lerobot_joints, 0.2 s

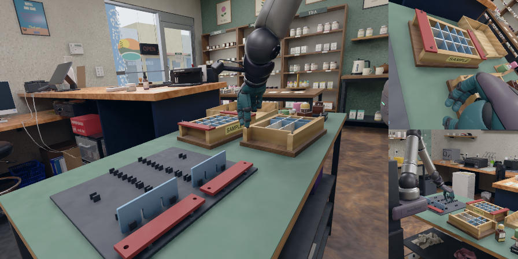R joints -41 34 -24 122 121 -28 -53, 465 34 133, 1 -3 -100, 62 -78 3, 14, tips 15 33 124, 24 61 125, 6 61 125, -9 40 66, -21 39 60. Torso joints 758. Base. Camera 178 621 291, 62 -74 -26, -78 -63 -8
{"j1.pos": -41.2, "j2.pos": 34.1, "j3.pos": -24.2, "j4.pos": 121.8, "j5.pos": 120.6, "j6.pos": -27.5, "j7.pos": -52.7, "grip.pos": 14, "thumb_x.pos": 14.8, "thumb_y.pos": 32.6, "thumb_z.pos": 124.3, "index_x.pos": 23.5, "index_y.pos": 61.0, "index_z.pos": 125.2, "middle_x.pos": 6.5, "middle_y.pos": 61.4, "middle_z.pos": 125.0, "ring_x.pos": -9.5, "ring_y.pos": 40.1, "ring_z.pos": 66.1, "little_x.pos": -21.2, "little_y.pos": 38.7, "little_z.pos": 59.7, "t1.pos": 757.8, "forward.pos": 0.0, "left.pos": 0.0, "turn_left.pos": 0.0}

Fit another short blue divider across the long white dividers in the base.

{"j1.pos": -46.3, "j2.pos": 35.0, "j3.pos": -20.3, "j4.pos": 118.2, "j5.pos": 120.6, "j6.pos": -28.5, "j7.pos": -55.2, "grip.pos": 15, "thumb_x.pos": 14.8, "thumb_y.pos": 31.7, "thumb_z.pos": 124.4, "index_x.pos": 23.6, "index_y.pos": 61.7, "index_z.pos": 125.4, "middle_x.pos": 6.5, "middle_y.pos": 61.2, "middle_z.pos": 125.0, "ring_x.pos": -9.5, "ring_y.pos": 40.1, "ring_z.pos": 66.3, "little_x.pos": -20.5, "little_y.pos": 38.8, "little_z.pos": 59.2, "t1.pos": 757.8, "forward.pos": 0.1, "left.pos": 0.0, "turn_left.pos": 0.0}
